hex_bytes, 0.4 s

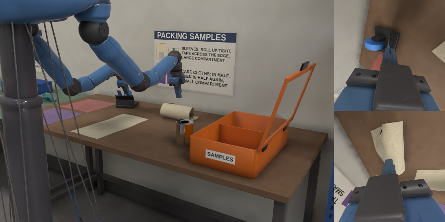R 68 422 1844, 12 98 17, -54 20 -82, 0. L -249 442 2040, 12 84 53, -19 54 -82, 2. Base. Camera 560, 0 27 96, 100 0 0

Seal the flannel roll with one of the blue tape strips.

800800800800800800FFF8057B97A081580A7F7FF2800800800
